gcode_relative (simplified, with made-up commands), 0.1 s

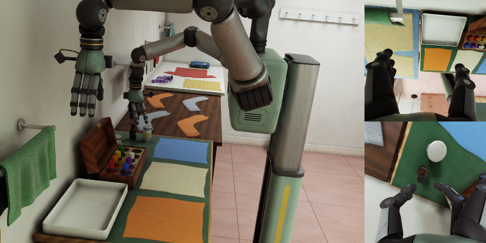R 563 -356 118, 1 1 -100, -56 83 1, 37, tips 0 -28 145, 23 103 129, 0 27 147, -23 102 129. L 521 423 424, 0 0 -100, 0 -100 0, 126, tips 0 76 145, 23 -74 147, 0 -74 147, -23 -74 147. Base. Camera 208 1389 733, 6 -94 -33, -99 -9 8

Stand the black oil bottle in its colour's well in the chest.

T1 G91 G1 X1.1 Y-2.1 Z-3.2 A0.0 B0.0 C0.0 S36.2
